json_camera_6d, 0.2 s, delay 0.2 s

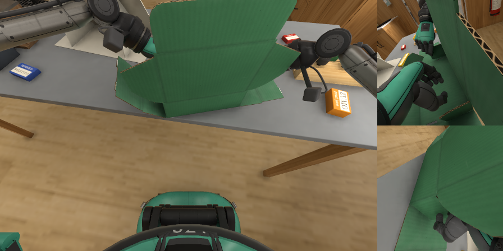R 168 -137 468, -7 13 99, -99 -12 -6, 0, tips 18 37 106, 19 51 108, 6 45 62, -10 43 56, -22 42 51. L -32 -110 413, 13 64 76, -97 24 -3, 25, tips 17 -32 121, 21 -69 124, 4 -75 124, -12 -77 122, -27 -79 109. Base. Head 0 47. Camera 392, 0 -46 -89
{"right": {"position": [0.168, -0.137, 0.468], "rotation": [-0.115, 0.984, -0.137, -0.991, -0.124, -0.057], "gripper": 0.000, "thumb": [0.018, 0.037, 0.106], "index": [0.019, 0.051, 0.108], "middle": [0.006, 0.045, 0.062], "ring": [-0.010, 0.043, 0.056], "little": [-0.022, 0.042, 0.051]}, "left": {"position": [-0.032, -0.110, 0.413], "rotation": [0.203, 0.733, -0.649, -0.971, 0.238, -0.034], "gripper": 0.025, "thumb": [0.017, -0.032, 0.121], "index": [0.021, -0.069, 0.124], "middle": [0.004, -0.075, 0.124], "ring": [-0.012, -0.077, 0.122], "little": [-0.027, -0.079, 0.109]}, "base": [0.000, 0.000, 0.000], "head": [0.001, 0.819]}

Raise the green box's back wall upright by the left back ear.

{"right": {"position": [0.168, -0.135, 0.475], "rotation": [-0.116, 0.984, -0.132, -0.991, -0.124, -0.055], "gripper": 0.000, "thumb": [0.021, 0.058, 0.091], "index": [0.024, 0.031, 0.092], "middle": [0.007, 0.044, 0.063], "ring": [-0.010, 0.043, 0.056], "little": [-0.022, 0.042, 0.051]}, "left": {"position": [-0.039, -0.119, 0.410], "rotation": [0.215, 0.748, -0.628, -0.970, 0.236, -0.051], "gripper": 0.040, "thumb": [0.015, -0.019, 0.124], "index": [0.021, -0.074, 0.125], "middle": [0.004, -0.075, 0.125], "ring": [-0.012, -0.075, 0.122], "little": [-0.027, -0.077, 0.109]}, "base": [0.000, 0.000, 0.000], "head": [0.003, 0.818]}
